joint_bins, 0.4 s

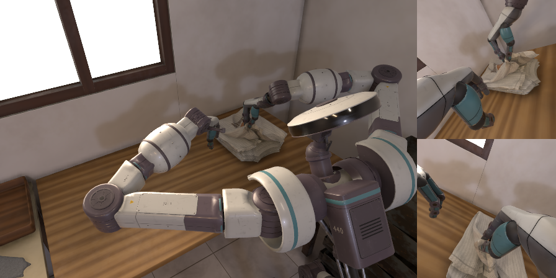R joints 146 46 -98 126 66 -67 80, 684 -34 186, 6 16 -99, 98 16 8, 0, tips 21 46 153, 30 65 155, 6 64 154. L joints 124 70 -76 132 74 -57 34, 639 170 175, 15 -12 -98, -81 55 -19, 51, tips 20 -22 153, 31 -93 155, 6 -94 155. Torso joints 282. Base. Camera -379 565 962, 76 -28 -58, -37 -93 -3

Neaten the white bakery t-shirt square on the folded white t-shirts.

124 121 125 146 104 116 152 0 128 128 128 128 128 128 128 128 128 136 131 126 127 133 114 132 108 129 128 129 128 128 128 128 128 128 129 128 128 128
